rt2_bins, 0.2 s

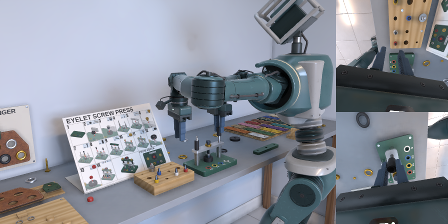R 331 39 152, 0 -1 -100, -96 27 0, 19. L 347 331 196, 0 -2 -100, 86 -50 1, 29. Base. Camera -272 1241 540, 58 -78 -22, -81 -59 -3

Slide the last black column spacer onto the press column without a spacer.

0 128 128 116 128 128 128 255 128 128 128 128 128 128 188 128 128 128
